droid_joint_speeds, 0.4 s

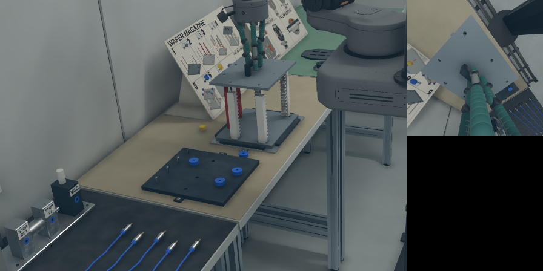R joints 27 -5 23 131 -8 30 61, 457 -175 212, 0 0 -100, -100 1 0, 25. Torso joints 936. Base. Camera -254 1369 841, 46 -77 -45, -88 -46 -10

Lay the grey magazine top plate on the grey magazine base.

[-0.01, 0.01, 0.03, 0.03, 0.01, -0.09, 0.03, 1.00, 0.000, 0.000, 0.000, 0.000]
